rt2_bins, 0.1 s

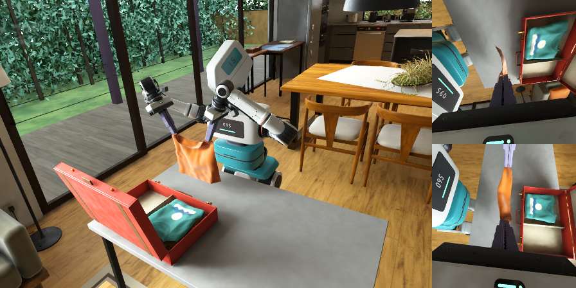R 397 -144 1101, -2 50 -87, 100 -4 -4, 2. L 392 67 1109, 2 -39 -92, 100 2 1, 2. Base. Camera 1317 820 1672, -71 -55 -45, -58 81 -7

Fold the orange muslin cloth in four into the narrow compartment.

0 127 130 133 131 126 132 249 127 131 132 127 128 128 249 128 128 128
